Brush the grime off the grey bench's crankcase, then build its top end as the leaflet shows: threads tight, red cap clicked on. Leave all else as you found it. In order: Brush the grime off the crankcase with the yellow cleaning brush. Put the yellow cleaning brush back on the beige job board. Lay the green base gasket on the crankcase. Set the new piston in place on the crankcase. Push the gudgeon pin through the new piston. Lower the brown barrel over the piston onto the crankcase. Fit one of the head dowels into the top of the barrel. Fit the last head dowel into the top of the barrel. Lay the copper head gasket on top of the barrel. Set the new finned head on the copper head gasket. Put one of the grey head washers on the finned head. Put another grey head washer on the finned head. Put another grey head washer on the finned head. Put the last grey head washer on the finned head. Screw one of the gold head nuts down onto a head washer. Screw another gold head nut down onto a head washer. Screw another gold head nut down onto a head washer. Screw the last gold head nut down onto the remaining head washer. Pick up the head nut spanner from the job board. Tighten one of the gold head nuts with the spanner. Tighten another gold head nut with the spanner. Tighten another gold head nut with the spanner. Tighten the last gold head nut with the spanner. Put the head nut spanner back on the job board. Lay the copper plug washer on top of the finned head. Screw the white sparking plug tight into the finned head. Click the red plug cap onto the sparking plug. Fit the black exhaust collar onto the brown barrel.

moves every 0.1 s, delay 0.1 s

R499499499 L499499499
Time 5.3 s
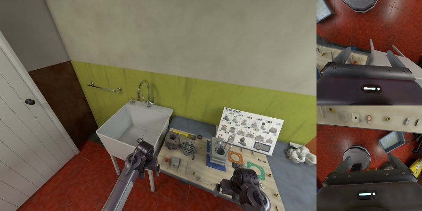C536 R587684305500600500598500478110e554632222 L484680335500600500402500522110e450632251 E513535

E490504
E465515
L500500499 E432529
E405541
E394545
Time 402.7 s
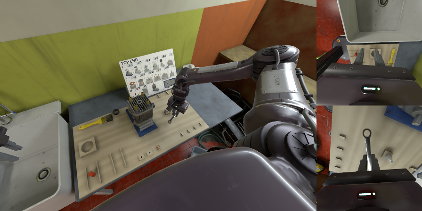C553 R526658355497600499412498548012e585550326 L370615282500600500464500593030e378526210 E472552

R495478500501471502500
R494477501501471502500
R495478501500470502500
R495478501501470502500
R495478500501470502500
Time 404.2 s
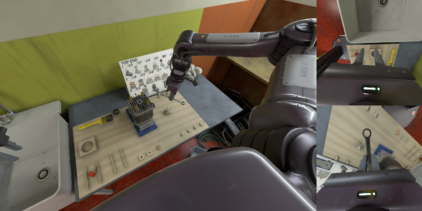C553 R517623357489599494463490408012e586535323 L370615282500600500464500593030e378526210 E472552

R495478500503470503500e494487500
R494479501503470504500e493487500
R493481502503471504500e492489501
R490486502503473503500
R489492503503476503500
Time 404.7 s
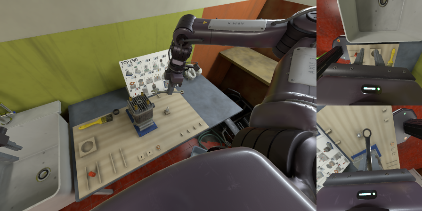C553 R513611359486599493524496403012e583528323 L370615282500600500464500593030e378526210 E472552

R490496502502483503500
R493499501501490502500
R497500500501495501500
hold
hold
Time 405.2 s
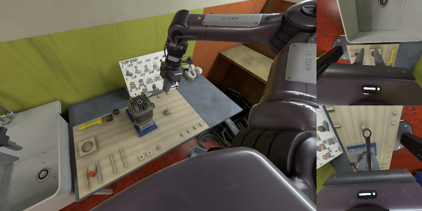C553 R509610360484598492547500411012e581527324 L370615282500600500464500593030e378526210 E472552

hold
hold
R501502498501500498500
R500506498502500495500
R499512497504499492500
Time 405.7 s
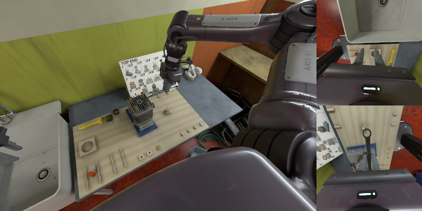C553 R509611360488599493546500411012e579527325 L370615282500600500464500593030e378526210 E472552

R499515497505499491500
R499512497505499492500
R500508498503499495500
R501504499502500498500
R501500499
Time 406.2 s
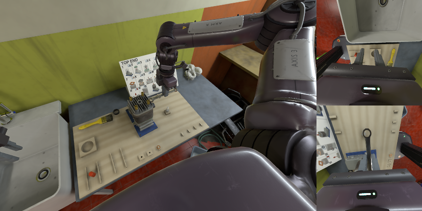C553 R509617359500600500548500412012e573526327 L371615282500600500464500593030e378526210 E472552

R501498499500500500500
hold
L502499500500500500470
L507499502501502500500
L514499504503506500500
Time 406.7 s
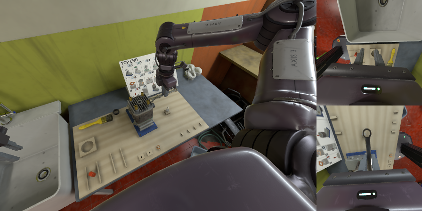C553 R508617359500600500548500412012e572526327 L372615282500600501465499594030e378526210 E472552

L525499509505510499500
L537499514506515499500
L548499519508519499500e499505507
L555499522510521500500
L557499523511522501500
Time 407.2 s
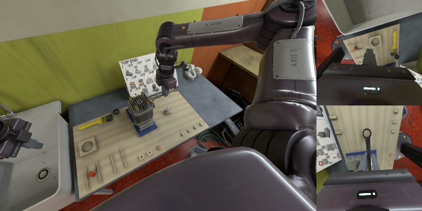C553 R508617359500600500548500412012e572526327 L390614290502599511491489599000e377527210 E472552

L557499523511523501500
L557499523511523502500e504494523
L557499523511522503500e506492527
L557498523512522504500e509493531
L557499522512522504500e511494534
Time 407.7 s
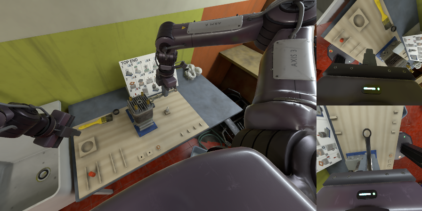C553 R508617359500600500548500412012e572526327 L421614303507595530534470589000e379525220 E472552

L557500521512521505500e514495538
L557504519513521506500e517497541
L557510514513522508500e519501543
L556516508514521509500e523505545
L553523502514520509500e526511545
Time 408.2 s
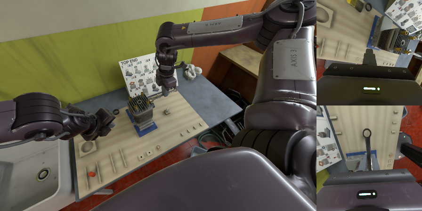C553 R508617359500600500548500412012e572526327 L453618314511587548570459558000e388523242 E472552

L550529497513520509500e530516545
L549531496513519510500
L546533498514519512500
L537540505516519514500e544528539
L526546513516519515500e546524532
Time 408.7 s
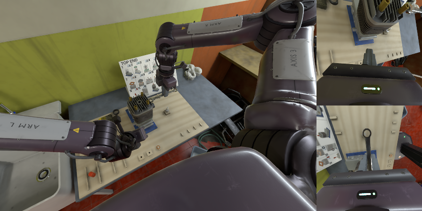C553 R508617359500600500548500412012e572526327 L482637314516574566594468513000e411535271 E472552

L511548521515518515500e542522524
L498547526515516514500e530527516
L493541525513513512500e508540507
Re497498501 L492534522511511511500e484552495
L491526516508508508500e480547490
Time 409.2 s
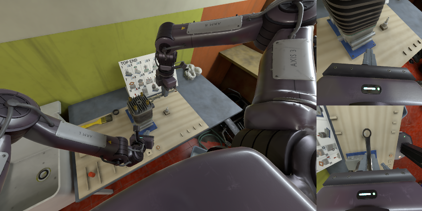C553 R508618359500600500548500412012e571526327 L485662327519560577598494480000e421556278 E472552

L492517510505505505500e486532491
L497512509503502503500e494523494
L501513510e495523493
L501513510e496523493
L500512509e497521493
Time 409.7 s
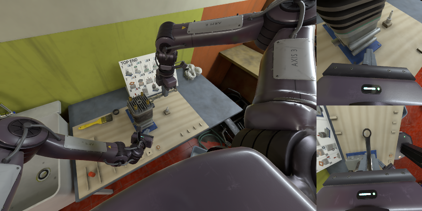C553 R508617359500600500548500412012e572525327 L484670333519557579597500476000e417570274 E472552

L500507505e498514495
hold
hold
hold
hold
L499502499
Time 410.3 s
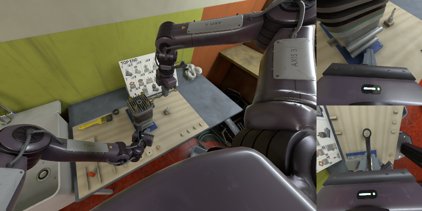C553 R508617359500600500548500412012e572525327 L484671335519557580597500476000e417573272 E472552

L499505499
L500506498
L500509498
L499512497
L498515496
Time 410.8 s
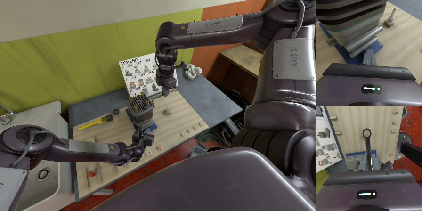C552 R508617359500600500548500412012e571526328 L485672337520556581597499477000e418574273 E472552

L497517496
L497518496
hold
L497519494
hold
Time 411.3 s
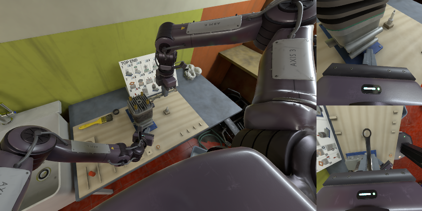C552 R508617360500600500548500412012e571526329 L484672338520553582597499477000e418575274 E472552

L498520494
hold
hold
hold
R496500501500499500500
R493501502
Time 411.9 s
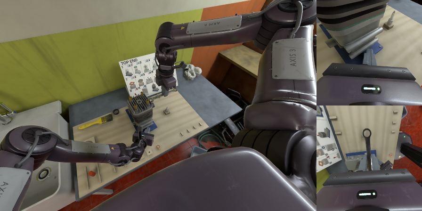C552 R508617360500600500548500412012e571526329 L484672338520553582597499477000e418575274 E472552

R494500500500499500500 L497520493
R496499498
R497499496
R498499496
R500499497
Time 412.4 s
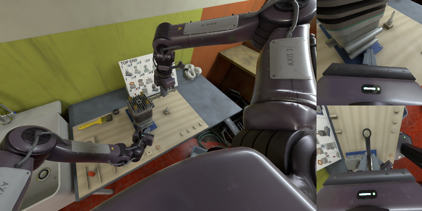C552 R506617359500600500549500413012e569526329 L484672338520553582597499477000e418575274 E472552

R500500498
R499500498
R497500498
R495500497
R495500497
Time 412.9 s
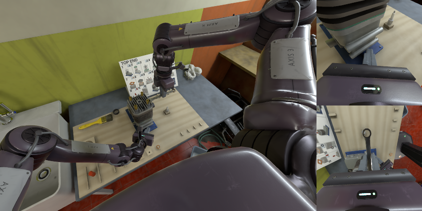C552 R505617358500600500549500413012e569526329 L484672338520553582597499477000e418575274 E472552

R497499498
hold
hold
hold
hold
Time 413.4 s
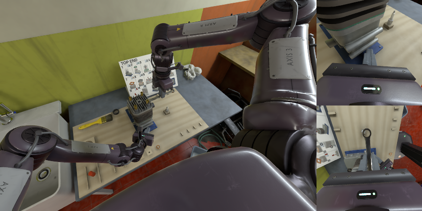C552 R504617357500600501549500413012e568526329 L484672338520553582597499477000e418575274 E472552

hold
R501500495499506500500
R503500491499512500500
R504500487500516500500
R504500484500520500500
R504500480499523500500
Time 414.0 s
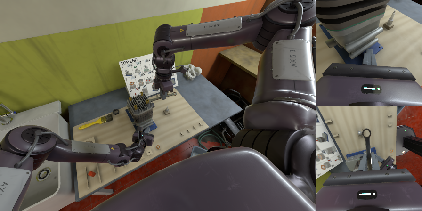C552 R506617353500600501527501404012e572527328 L484672338520553582597499477000e418575274 E472552

R502500478499526500500e508502498
R500500477499527500500e506501498
R498500476499527500500e504502499
R495500476499527501500e502502500
R493500477499526501500
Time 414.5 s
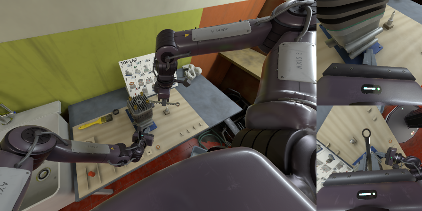C552 R507617343500600501481501402012e575528327 L484672337520553582597499477000e418575274 E472552

R491500478498523501500
R490499480498521501500e493493500
R490499483498518501500e491490499
R490499485498515501500
R492499489498509501500
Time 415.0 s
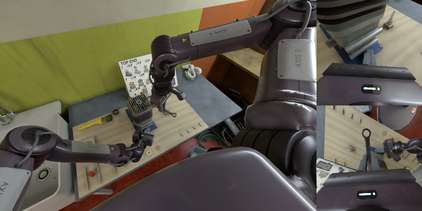C552 R503617335501600501444502417012e572526327 L484672337520553582597499477000e418575273 E472552

hold
hold
hold
R494500493499502501500
R493500492499505501500
R492499491498506501500
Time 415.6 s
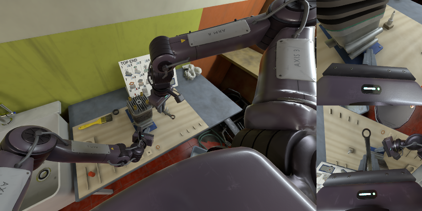C553 R502617333501600502438502421012e571525328 L484672337520553582597499477000e418575273 E472552

R492499491498506501500
R492500491499506501500
R491500491499507502500
R491500492498507502500
R491499492498506501500
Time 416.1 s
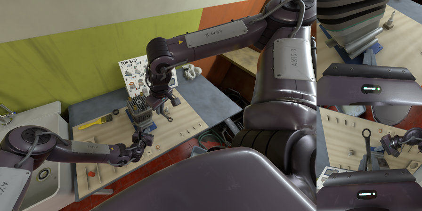C552 R500617331501600502428502431012e569526328 L484672337520553582597499477000e418575273 E472552

R491499492498506501500
R490500492499506501500
R490500492499507502500
R489499492498507502500
R489499492498507502500
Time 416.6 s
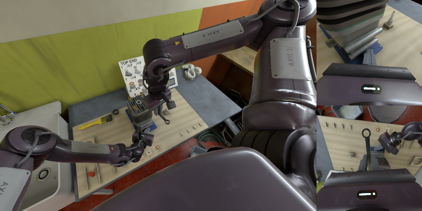C552 R498617330501600502420502440013e566526329 L484672337520553582597499477000e417575273 E472552

R488499492498507502500
R488499492499507502500
R488500492499507502500
R487499493498507502500e496497500
R487499493498507502500e495494499
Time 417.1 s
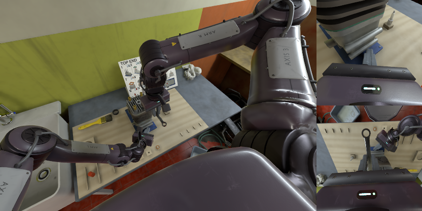C552 R496617328502600502414502450013e563525330 L484672337520553582597499477000e417575273 E472552

R487500493499508502500e495495499
R486499493498508503500e496495498
R499499500499497500500e505503500
hold
R500500501
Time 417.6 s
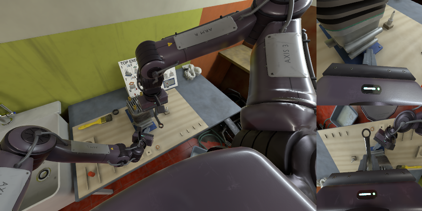C552 R496617328503600501411503454013e562523330 L484672337520553582597499477000e418575274 E472552

hold
hold
hold
hold
hold
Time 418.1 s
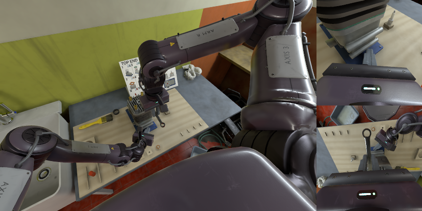C552 R496617328503600501412503453012e564524330 L484672338520553582597499477000e418575274 E472552

R497500500500501500500
R496500499500502500500
R494500498500502500500
R493500498
R492500497
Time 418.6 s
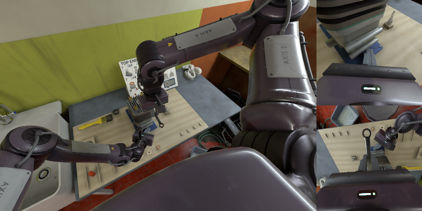C552 R495617328503600501410504456012e561524330 L484672338520553582597499477000e418575274 E472552

R490500497500500501500
R488500496500502501500
R486500495500505501500e492496500
R485500495499507502500e493493498
R484499495499507502500e496494499
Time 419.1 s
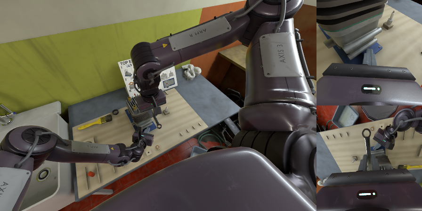C552 R493617327505600502407505463012e557522330 L483672338520553582597499477000e417575274 E472552

R485499496499506502500e495498500
R484499496499506503500e497500501
R484499497499506503500e497501501
R484499497499506503500
R483499497499507503500
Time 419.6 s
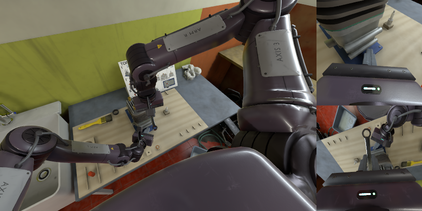C552 R491618326505600501404506474012e554521330 L483673338520553582597499477000e417575274 E472552

R483500498499507503500
R483500498500506503500
R483499499499507503500
R483499499499507503500
R483499499500507503500
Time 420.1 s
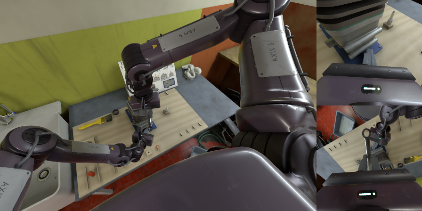C552 R487618326506600501401506489012e550522331 L483673338520553582597499477000e417575274 E472552

R482499500500507503500
R482499500500507503500
R482499501500507504500
R482499501500507504500
R482499502500507504500
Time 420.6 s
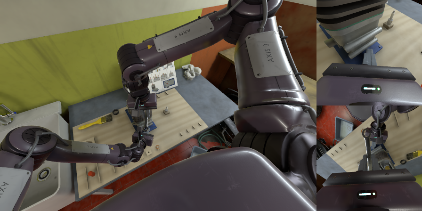C552 R485618326506600500400506502012e547523332 L483673338520553582597499477000e417575274 E472552

R482499502500507504500
R482499503500507504500
R482499503500507504500
R482499504500507504500
R482499504500508504500
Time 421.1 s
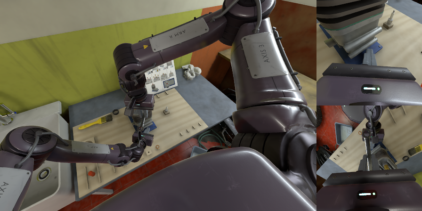C552 R482618326506600500401506514012e546524332 L483673338520553582597499477000e417575274 E472552

R482499505500508504500
R480499505500509504500
R497501502500499500500
hold
hold
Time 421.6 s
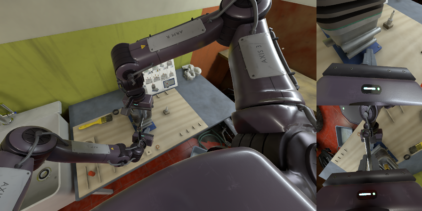C552 R482618326507600499402507518013e545524333 L484673338520553582597499477000e418575275 E472552

hold
hold
hold
R497500503500502500500
R495500503500504500500e495494498
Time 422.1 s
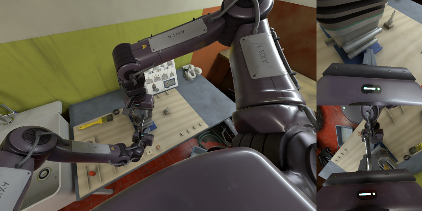C552 R482618326507600499402507517012e546524333 L484673338520553582597499477000e419576275 E472552

R493500504e493491496
R491500504e493493497
R490500505501504501500e495498499
R488500506501505502500e496500500
hold
